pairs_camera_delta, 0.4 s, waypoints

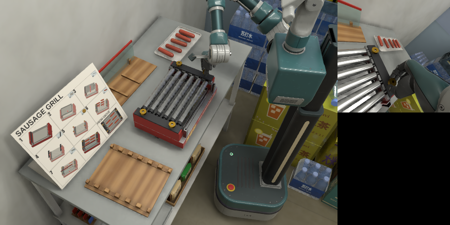R 164 -188 1477, -1 61 79, -11 -79 61, 18, tips 15 31 124, 21 64 125, 4 65 125, -12 59 122, -28 61 109. Base. Camera 1196, 1 -61 -79

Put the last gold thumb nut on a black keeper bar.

position x=+1 y=+3 z=+6 rotation rx=-0.2 ry=-0.2 rz=-0.4 grip=-15 thumb thumb_x=+1 thumb_y=+18 thumb_z=-6 index index_x=+0 index_y=-10 index_z=-4 middle middle_x=+0 middle_y=-8 middle_z=-3 ring ring_x=+0 ring_y=+0 ring_z=+0 little little_x=+0 little_y=+0 little_z=+0 | base forward=+0 left=+0 turn_left=+0.0
